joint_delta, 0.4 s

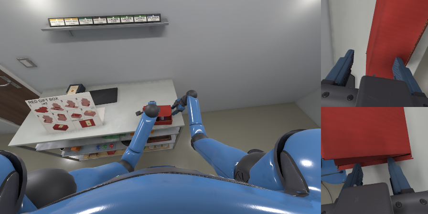R joints 4 22 77 30 -99 -88, 570 -139 94, 1 50 -87, 100 -1 0, 50. L joints -32 8 115 -19 -92 -63, 529 21 207, 59 1 -81, -81 -1 -59, 76. Torso joints 816. Base. Head -4 56. Camera 104 -4 850, 56 -4 -83, -7 -100 0

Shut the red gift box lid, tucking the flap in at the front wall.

R500498502498504503500 L502502498502500499500 B500500500
